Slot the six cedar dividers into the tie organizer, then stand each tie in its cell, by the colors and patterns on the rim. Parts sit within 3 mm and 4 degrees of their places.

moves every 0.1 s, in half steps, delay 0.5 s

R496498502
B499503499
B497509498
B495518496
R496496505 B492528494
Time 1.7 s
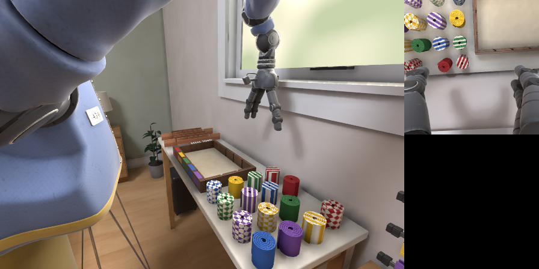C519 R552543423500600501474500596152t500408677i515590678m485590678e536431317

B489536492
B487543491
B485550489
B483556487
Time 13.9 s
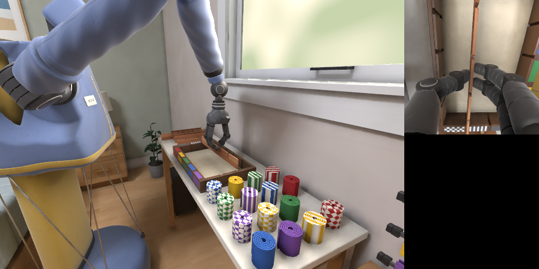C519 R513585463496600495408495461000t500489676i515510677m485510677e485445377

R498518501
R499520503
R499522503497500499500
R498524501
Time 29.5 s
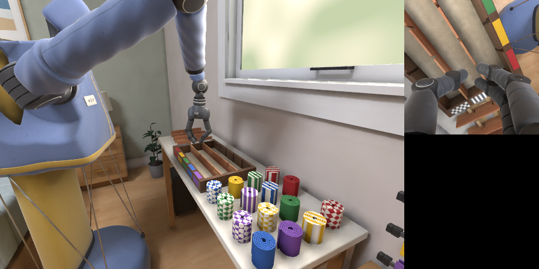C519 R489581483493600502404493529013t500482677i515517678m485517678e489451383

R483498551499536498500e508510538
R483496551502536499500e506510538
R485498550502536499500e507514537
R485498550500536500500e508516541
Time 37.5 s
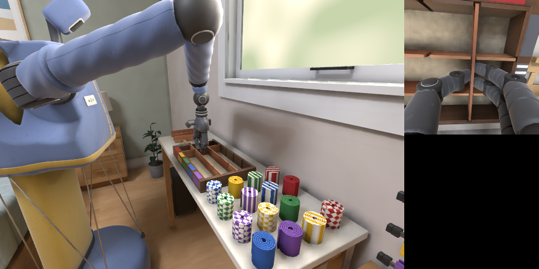C519 R494595483498600507462493592003t500488676i515513678m485513678e494468378

R496494502t500497500i500501500
R496480502
R497464504
R494444514
R490432528e490460512
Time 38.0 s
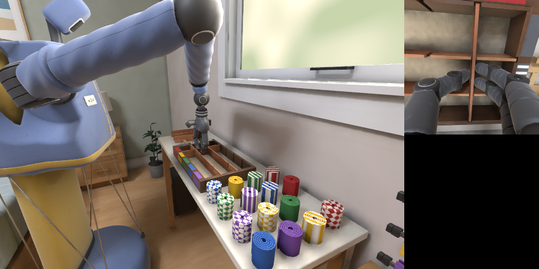C519 R494596483498600506462493592009t500485676i515516678m485516678e494468379

R479448556500502500500e498468544
R469472583e509486574
R463490595500502500500e512500590
R464496597500504500500e511506591
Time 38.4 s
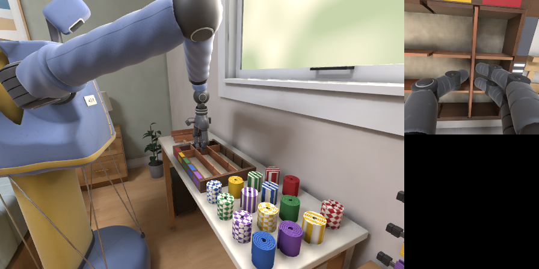C519 R494588485498600507462493592012t500482676i515517678m485517678e493464378

R462498596e508508590
R462498596502502499500e504508592
R462498596502504499500e500506592
R462498596e497510591
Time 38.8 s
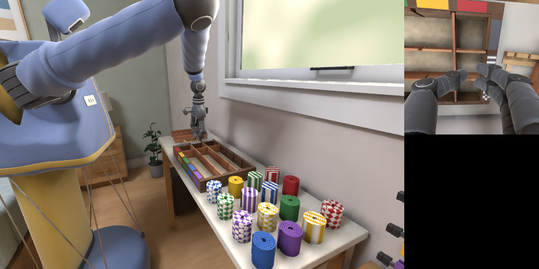C519 R488581500498600507464493593012t500482676i515517678m485517678e494459393

R463498595500502500500e495514590
R463498595e492512590
R463500591502502499500e489512584
R468500582502504499500e487512576
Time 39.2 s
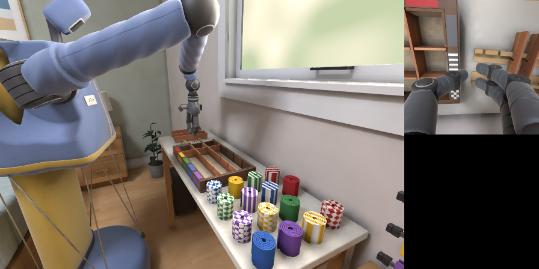C519 R480581522498600507466493594012t500482676i515517678m485517678e494459415

R476504562e489510557
R484506539e494512537
R491502518
R496498505
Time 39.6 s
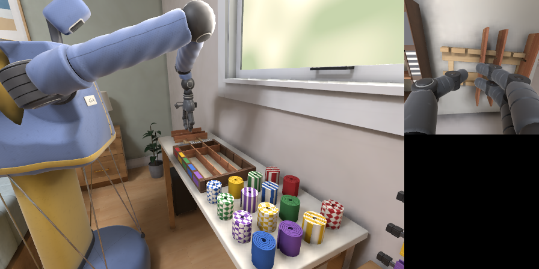C519 R473581540498600506467493594012t500482676i515517678m485517678e492461436

hold
hold
hold
R510526506
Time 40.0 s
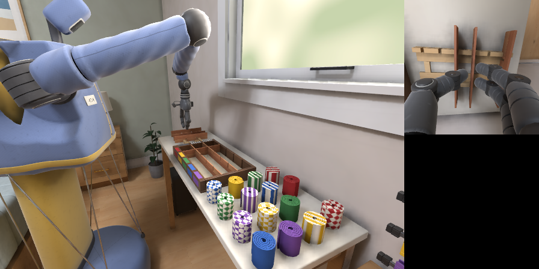C519 R469583552498600507469493595012t500482676i515517678m485517678e490463445

R522552511
R522556511
R517542507
R508526503
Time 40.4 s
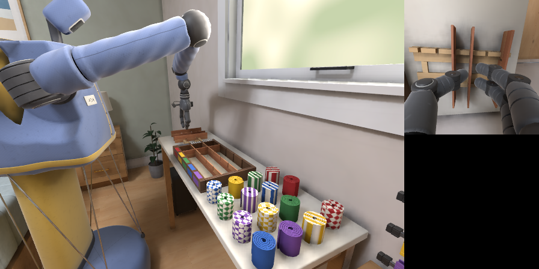C519 R469582552498600507469493595012t500482676i515517678m485517678e490463445

R500514500
hold
R497500499
hold
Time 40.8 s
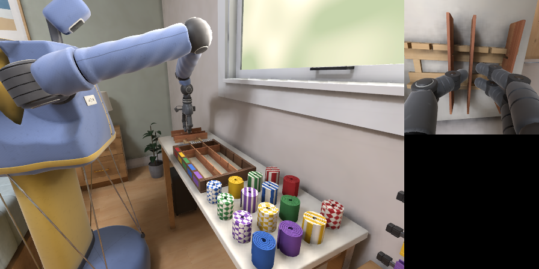C519 R473593554498600507469493595012t500482676i515517678m485517678e491471448

hold
Rt500504500i500497500m500496500
Ri500496500
Rt500504500i500496500m500495500
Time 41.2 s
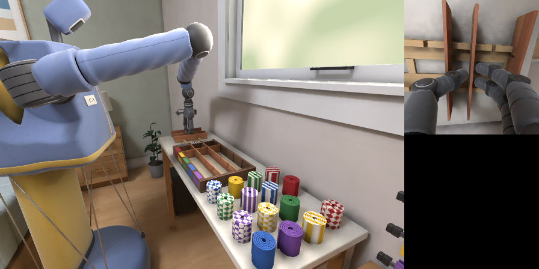C519 R474596554498600507469493595012t500482676i515517678m485517678e492472448

Rt500504500i500496500m500495500
Rt500504500i500496500m500495500
Rt500499500i500496500m500499500
Rt500504498i500497499m500496498
Rt500514493i500491495m500490495
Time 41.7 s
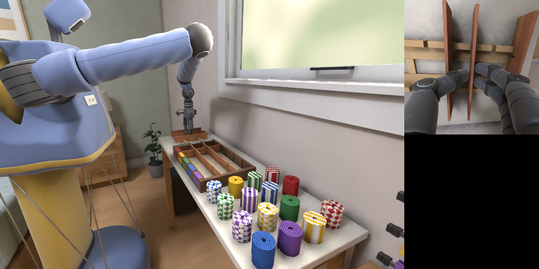C519 R474596554498600507469493595005t500486676i515514678m485513678e492472448

Rt500523488i500485492m500484492
Rt500524488i500483492m500482492
R498496501
R498482501e498488496
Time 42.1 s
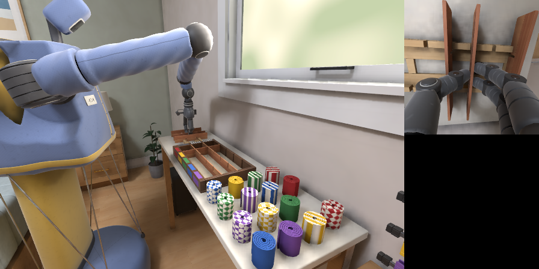C519 R474596554498600507469493595003t500486677i515511678m485511678e492472448

R498462501t500522489e495474494
R499438498e494464488
R502424490e494456476
R511434461e501460450
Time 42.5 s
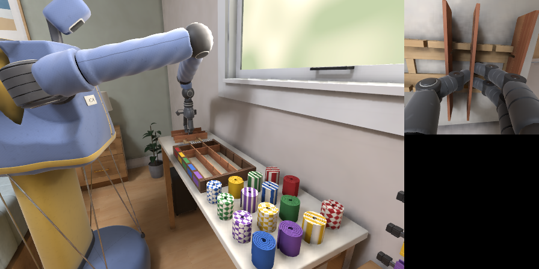C519 R474596554498600507469493595000t500489675i515510677m485510677e492472448

R520456429e510474423
R528476409501498502500e516486404
R530492404499496503500e516494404
R528498405499496503500e513498406
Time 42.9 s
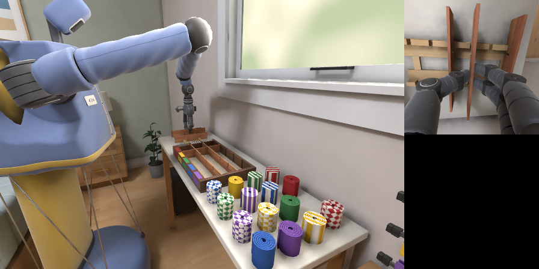C519 R474586553498600507469493595000t500489676i515510677m485510678e490463445

R528500405e509500403
R528498405498498501500e505500405
R529498407499498503500e501500405
R529498407499498503500
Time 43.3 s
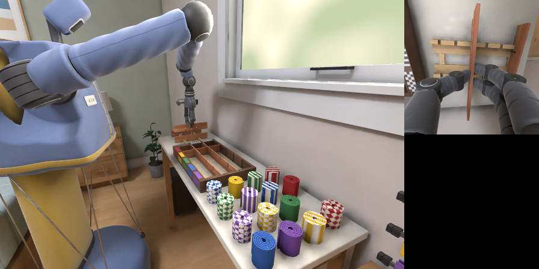C519 R480578535498600508467492594000t500489676i515510677m485510678e493459425

R528498405498498501500
R529498407498498501500
R529498407498498501500e487502408
R529498407498498501500e481496411
